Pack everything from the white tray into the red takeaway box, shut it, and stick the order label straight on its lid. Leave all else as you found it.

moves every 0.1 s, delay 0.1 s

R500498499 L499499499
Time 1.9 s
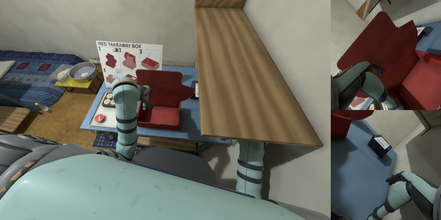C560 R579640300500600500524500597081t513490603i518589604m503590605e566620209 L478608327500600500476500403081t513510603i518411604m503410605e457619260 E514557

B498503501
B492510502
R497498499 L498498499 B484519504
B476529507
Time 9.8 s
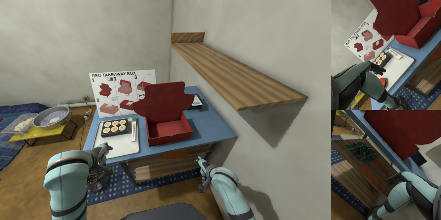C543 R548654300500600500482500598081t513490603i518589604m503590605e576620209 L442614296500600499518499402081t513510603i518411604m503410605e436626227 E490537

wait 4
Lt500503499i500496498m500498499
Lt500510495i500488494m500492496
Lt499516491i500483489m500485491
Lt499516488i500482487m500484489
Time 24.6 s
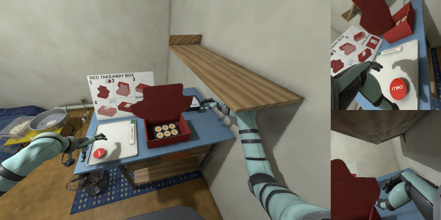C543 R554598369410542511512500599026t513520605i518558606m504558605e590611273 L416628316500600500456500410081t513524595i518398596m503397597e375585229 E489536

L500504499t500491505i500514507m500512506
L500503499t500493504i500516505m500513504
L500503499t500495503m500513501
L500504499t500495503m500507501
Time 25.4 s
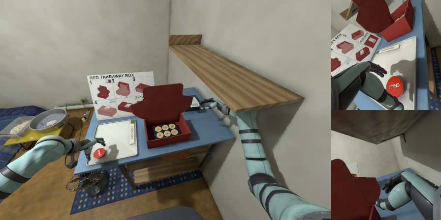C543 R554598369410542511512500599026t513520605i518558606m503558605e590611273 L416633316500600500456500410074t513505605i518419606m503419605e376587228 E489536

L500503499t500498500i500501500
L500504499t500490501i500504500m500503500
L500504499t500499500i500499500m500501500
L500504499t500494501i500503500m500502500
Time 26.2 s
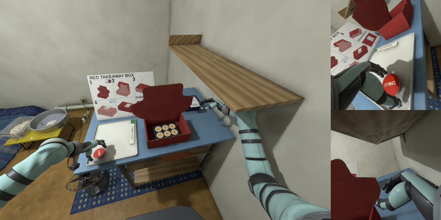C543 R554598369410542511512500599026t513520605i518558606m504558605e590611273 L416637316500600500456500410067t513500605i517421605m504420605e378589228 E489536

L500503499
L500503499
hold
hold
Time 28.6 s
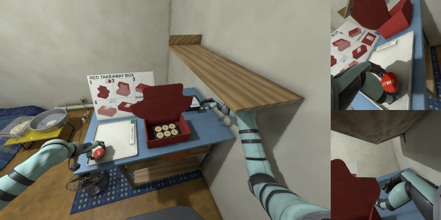C543 R554598369410542511512500599026t513520605i518558606m504558605e590611273 L416638316500600500456500410047t513489604i518429606m503430605e378590227 E489536

L501467499
L504463500
L510463503499499500500
L523470509499498500500
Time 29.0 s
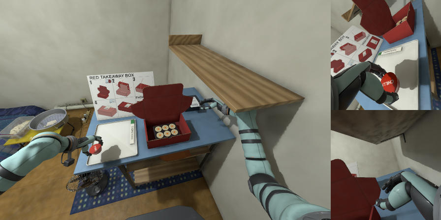C543 R554598369410542511512500599026t513520605i518558606m504558605e590611273 L416625316500600500456500410047t513489604i518429605m503430605e375583229 E489536

L536480515500497500500e512506532
L544489519500496499500e520514537
L547493520500495499500e524514540
L547495519501495500500
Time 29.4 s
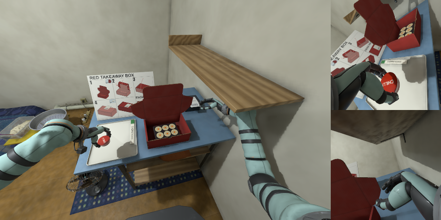C543 R554598369410542511512500599026t513520605i518558606m504558605e590611273 L431616323500600499461499408047t513489604i517429605m503430605e379584242 E489536

L548496519501496500500
L548495519501496500500
L548495519501496500500
L547496519500496500500
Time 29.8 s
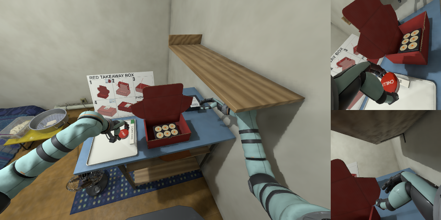C543 R554598368410542511512500599026t513520605i518558606m504558605e590611273 L449615330500600499467499406047t513489604i517429605m503430605e392587260 E489536

L547496520500496500500
L546497521501495500500t500486498
L544498523501495499500
L542499525501496499500
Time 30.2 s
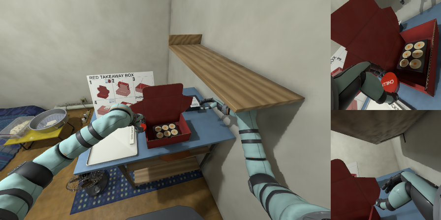C543 R554598368410542511512500599026t513520605i518558606m504558605e590611273 L472614341499600499474499403047t513489604i517429605m503430605e409587274 E489536

L540502525501496500500
L530514520501497500500
L519526513501498499500
L508529506
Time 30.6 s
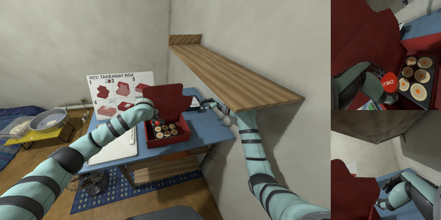C543 R554598368410542511512500599026t513520605i518558606m504558605e590611273 L489617352499600499480499402047t513489604i517429605m503430605e428585283 E489536

L500528500
L498522499
L499514499
L499506498
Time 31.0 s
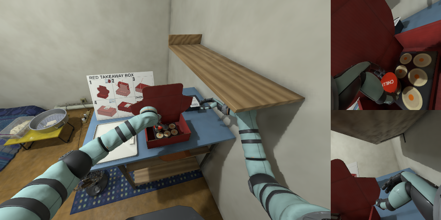C543 R554598368410542511512500599026t513520605i518558606m503558605e590611273 L492629354500600499481499402047t513489604i517429605m503430605e432589281 E489536

L499501498
hold
hold
hold
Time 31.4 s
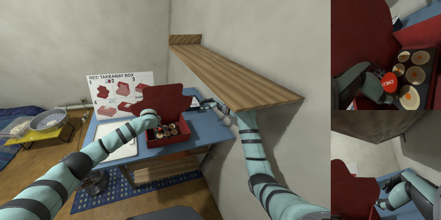C543 R554598368410542511512500599026t513520605i518558606m504558605e590611273 L492631354500600500481500402047t513489604i517429605m503430605e432590281 E489536

hold
L499498499
L498497499
hold
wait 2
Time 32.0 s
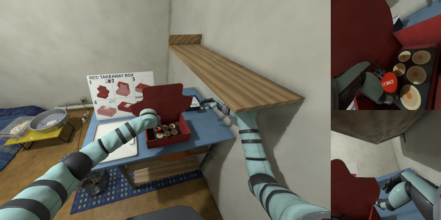C543 R554598368410542511512500599026t513520605i518558606m504558605e590611273 L491631354500600500481500402047t513489604i517429605m503430605e431590281 E489536

Lt500493499i500504500m500503499
Lt501500500i500501500m500501500
Lt500501500i500499500m500499500
Lt500501500i500498500m500498500
Lt500501500i500497500m500497500
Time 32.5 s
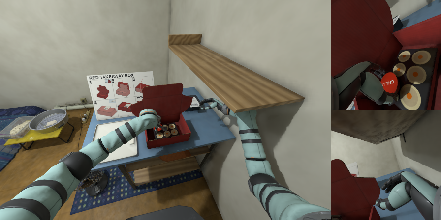C543 R554598368410542511512500599026t513520605i518558606m504558605e590611273 L491631354500600500481500402049t513490604i518428605m503430605e431590281 E489536

Lt500502500i500497500m500497500
Lt500509500i500492500m500492500
Lt500510500m500492500
Li500496500
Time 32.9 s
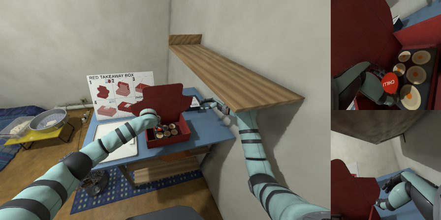C543 R554598368410542511512500599026t513520605i518558606m504558605e590611273 L491631354500600500481500402057t513494605i518423605m503425605e431590281 E489536

hold
hold
hold
L500492498
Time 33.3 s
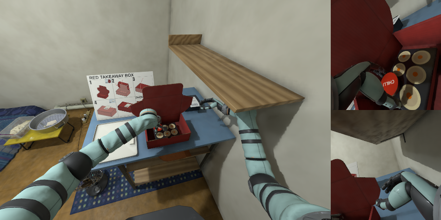C543 R554598368410542511512500599026t513520605i518558606m504558605e590611273 L491631354500600500481500402070t513502604i518419605m503420605e431590281 E489536

L500481496500501500500
L499471495500502500500
L498466494500504500500
L492470492500507500500
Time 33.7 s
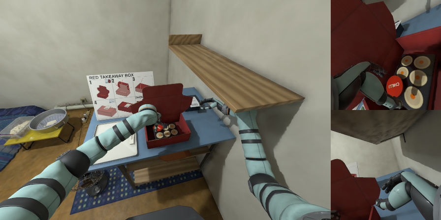C543 R554598368410542511512500599026t513520605i518558606m503558605e590611273 L492622353500600500478500402070t513502604i518419605m503419605e430588281 E489536

L483478489500512500500
L474487488500515500500
L470494487500517500500
L469498487499517500500
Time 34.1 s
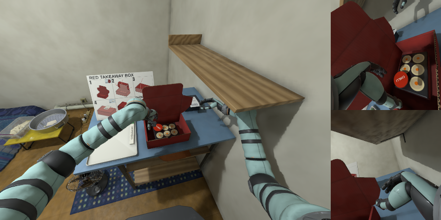C543 R554598368410542511512500599026t513520605i518558606m504558605e590611273 L483614348500600500460500408070t513502604i518419605m503419605e420586280 E489536

L469499487499517500500
L469499488500518500500
L468500488499518500500
L468499488499517500500
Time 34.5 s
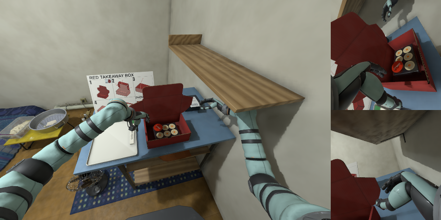C543 R554598368410542511512500599026t513520605i518558606m504558605e590611273 L470614343500600501437500422070t513502604i518419605m503419605e407586274 E489536

L469500488499517500500
L471501491500517500500
L473505497500517500500
L478510506499518500500
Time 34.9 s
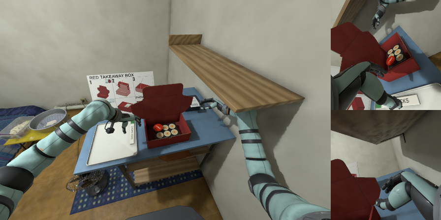C543 R554598368410542511512500599026t513520605i518558606m503558605e590611273 L458615339500600501419500441070t513502604i518419605m503419605e398584268 E489536

L484515514499518500500
L488518521500517500500
L491521526500516500500
L494519524501514500500
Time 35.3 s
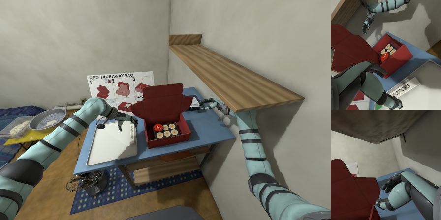C543 R554598368410542511512500599026t513520605i518558606m504558605e590611273 L451622347501600499406500465070t513502604i518419605m503419605e402584272 E489536

L495514518501511501500
L497509511501507501500
L499503504501503501500
hold
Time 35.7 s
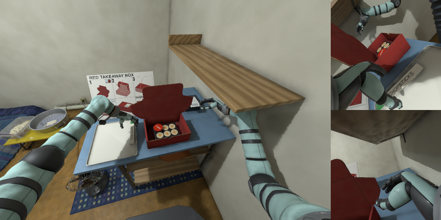C543 R554598368410542511512500599026t513520605i518558606m504558605e590611272 L449629354501600499402501480070t513502604i518419605m503419605e414581280 E489536

hold
L499498498
hold
hold
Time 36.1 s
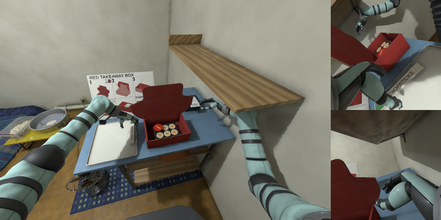C543 R554598368410542511512500599026t513520605i518558606m504558605e590611273 L449628354500600500402500480070t513502604i518419605m503419605e414581280 E489536

L499502500t500494500i500506500m500506500
L498505501t500488500i500511500m500511500
L499506502t500488500i500512500m500512500
L499507502t500489500i500511500m500511500
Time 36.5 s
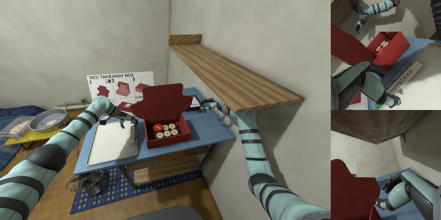C543 R554598368410542511512500599026t513520605i518558606m504558605e590611273 L448630355500600500402500479055t513494605i518427605m503427605e415581281 E489536

L499506501t500496500i500502500m500501500
L499506500t499500500i500501500m500501500
L499506499t500501500i500501500m500501500
L499506498t500495500i500505500m500504500
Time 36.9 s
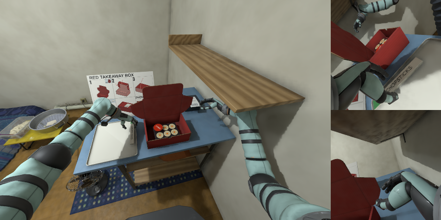C543 R554598368410542511512500599026t513520605i518558606m504558605e590611273 L448634356500600500402500480044t513488605i518433605m503432605e418581282 E489536

L500506498t500498500i500502500m500502500
L500506499t500497500i500502500m500501500
L500505499t500499500m500501500
L500505498
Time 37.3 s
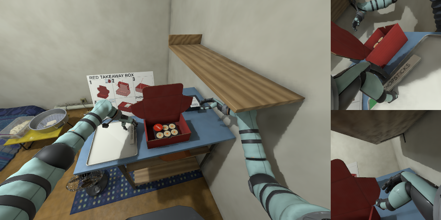C543 R554598368410542511512500599026t513520605i518558606m503558605e590611273 L448638356500600500402500480038t513486605i518436605m503435605e420581283 E489536

L499505498
L499505498
L500503498i500499500
L500502498m500497501
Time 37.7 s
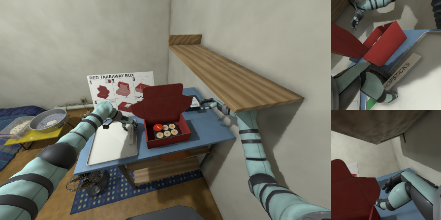C543 R554598368410542511512500599026t513520605i518558606m504558605e590611273 L448640357500600500402501479035t513485605i518437605m503439604e422581283 E489536

Lm500496501
Lt500501500m500495502
Lt500497500i500503500m500500502
L501500498t500495500i500505500m500503501
L501499498i500505500m500504501
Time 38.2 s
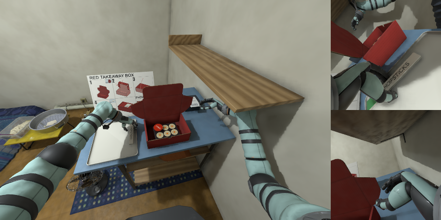C543 R554598369410542511512500599026t513520605i518558606m504558605e590611273 L448640357501600500402501479035t513485605i518437605m503439605e422581284 E489536

R500498499 Lt500495500i500505500m500505500
Lt500495500i500505500m500505500
Lt500495500i500505500m500506500
Lt500494500i500506500m500505500
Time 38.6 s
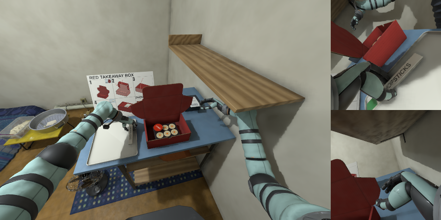C543 R554598368410542511512500599026t513520605i518558606m504558605e590611273 L448640356500600500402500479024t513481605i518443605m503445605e422581283 E489536

Lt500499500i500506500m500500499
Lt500496499i500502499m500502499
Lt500491498i500503499m500503499
Lt501487497i500505498m500504499
Lt501486497i500507498m500504499
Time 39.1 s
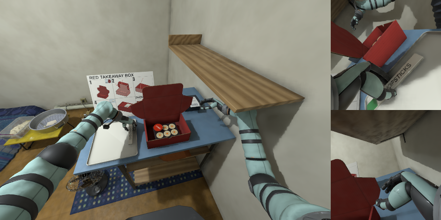C543 R554598368410542511512500599026t513520605i518558606m504558605e590611273 L448640356500600500402500479021t513480605i518447606m503447605e422581283 E489536

Li500508498m500505499
hold
L500498498m500505498
L499492497
L500484496
L501475492
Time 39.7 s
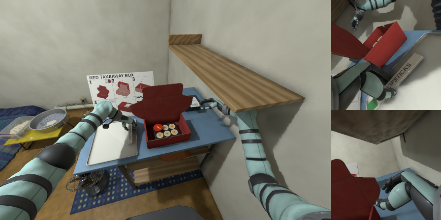C543 R554598368410542511512500599026t513520605i518558606m504558605e590611272 L448638356500600500402500480019t513479605i518447606m503447606e421581283 E489536

L502468488
L503463485500499500500
L505463484499497500500
L509471485499491499500
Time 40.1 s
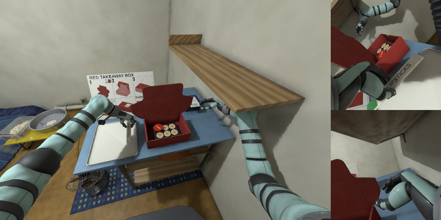C543 R554598368410542511512500599026t513520605i518558606m503558605e590611273 L450624351499600500402499478019t513479605i518447606m503447605e411582278 E489536

L512481487500485499500
L513490490500483499500
L513495492499483499500
L513497493500482500500
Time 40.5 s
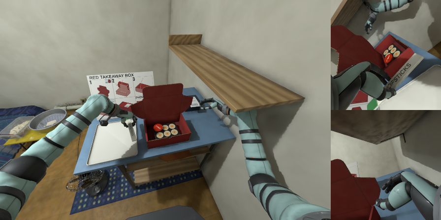C543 R554598368410542511512500599026t513520605i518558606m504558605e590611273 L455617347500600500410500457019t513479605i518447606m503447605e403583274 E489536

L513496494500482500500
L512497493500483499500
L513497493500483499500
L513497493500482500500
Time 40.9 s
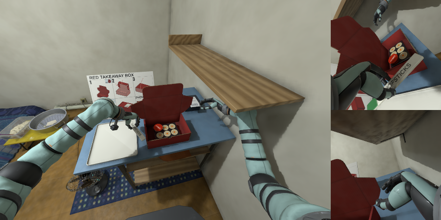C543 R554598368410542511512500599026t513520605i518558606m504558605e590611273 L461616344500600500425500434019t513479605i518447606m503447605e401584271 E489536

L513497493500482500500
L513496493500482500500
L513497493500482500500
L513497493500482500500
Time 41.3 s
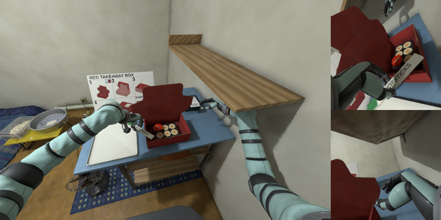C543 R554598368410542511512500599026t513520605i518558606m504558605e590611273 L467616341500600499446499416019t513479605i518447606m503447605e402585271 E489536

L513497493500482500500
L513496493500482500500
L514497494500482500500
L520498497500483500500
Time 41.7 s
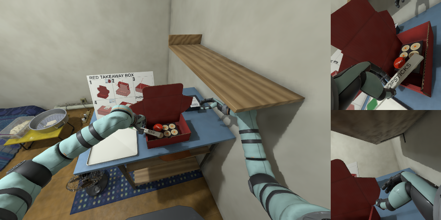C543 R554598368410542511512500599026t513520605i518558606m504558605e590611273 L473615339500600499471499404019t513479605i518447606m503447605e406587273 E489536

L526498500500483500500
L533498504501482500500
L540499507501482500500
L543499509500482500500
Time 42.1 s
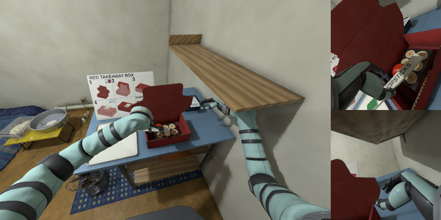C543 R554598368410542511512500599026t513520605i518558606m504558605e590611273 L486615340500600499498499400019t513479605i518447606m503447605e420588279 E489536

L542501509500483500500
L535512507501487500500
L525524504501491500500
L512529502501495500500e517502498
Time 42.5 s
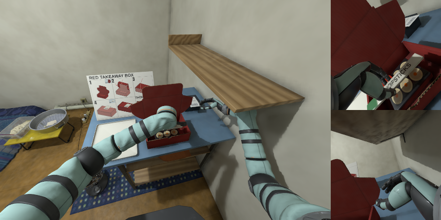C543 R554598368410542511512500599026t513520605i518558606m504558605e589611273 L502619344500600499521499402019t513479605i518447606m503447605e442587283 E489536

L502529500e505504497
L498522499e501505497
L499514498e501504498
L500506498e501501499
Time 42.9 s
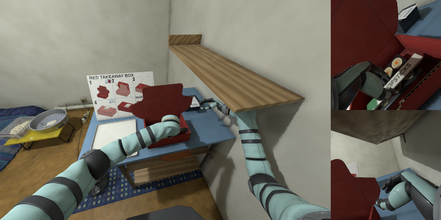C543 R554598368410542511512500599026t513520605i518558606m504558605e590611273 L504631345500600500524500403019t513479605i518447606m503447605e446588282 E489536

hold
L499499499
hold
Lt501490498i499506498m501503499
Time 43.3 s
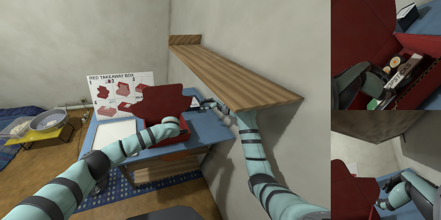C543 R554598368410542511512500599026t513520605i518558606m504558605e590611273 L504632345500600500524500403019t513479605i518447606m503447605e446589282 E489536

L499497499t500497499i500502499m500501499
Lt500501500i500499500m500499500
L499496498t500501500i500499500
L499494498t500501500i500498500m500498500
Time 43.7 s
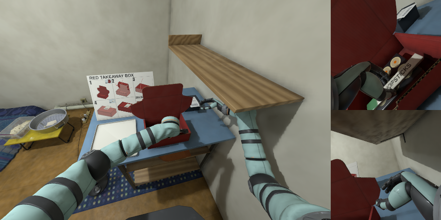C543 R554598368410542511512500599026t513520605i518558606m503558605e590611273 L504632345500600500524500403021t513480605i518447606m503447605e446589282 E489536

L499486499t500502500i500497500m500497500
L499476499t500505500i500493500m500493500
L499467499t500506500i500491500m500491500
L499462499500499499500t500503500
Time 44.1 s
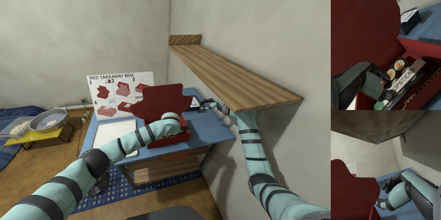C543 R554598368410542511512500599026t513520605i518558606m504558605e590611273 L504624345500600500524500403030t513484605i518441606m503441606e446588283 E489536

L496459500502500498500i500497500m500497500e496488507
L493456501504501497500t500499500e491487508
L489454503505501495500e487489507
L485452504507501493500e479484508
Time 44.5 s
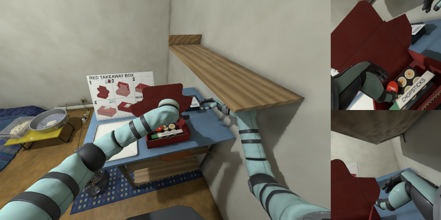C543 R554598368410542511512500599026t513520605i518558606m504558605e590611273 L502606346504600504523503403037t513486605i518436606m503436606e443583285 E489536

L483451505509501491500e473478508
L483451505509501490500e477485504
L483452504509501491500e483492502
L483452505509501491500
